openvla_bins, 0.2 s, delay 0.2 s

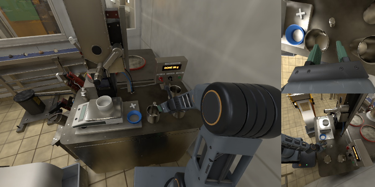R 142 83 725, -29 22 93, 87 -34 36, 46. Base. Camera 701, 0 -72 -69

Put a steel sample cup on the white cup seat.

123 133 144 128 128 128 91 128 128 128
